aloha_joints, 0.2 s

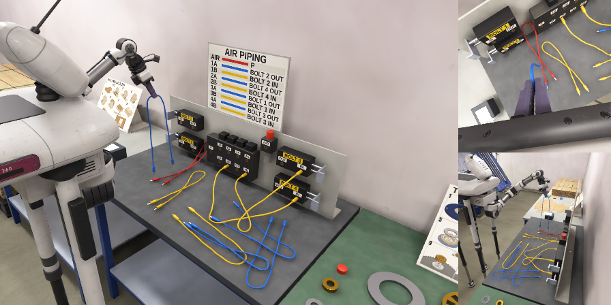R joints -83 107 56 84 -109 -99 4, 696 277 1264, 41 -13 -90, -29 -96 0, 5. Torso joints 649. Base. Camera -150 -853 1705, 69 57 -46, 65 -76 4
[-1.444, 1.871, 0.977, 1.467, -1.903, -1.725, 0.076, 0.04, 0.649, 0.000, 0.000, 0.000]

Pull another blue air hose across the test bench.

[-1.454, 1.838, 0.969, 1.399, -1.894, -1.772, 0.219, 0.00, 0.649, 0.000, 0.000, 0.000]
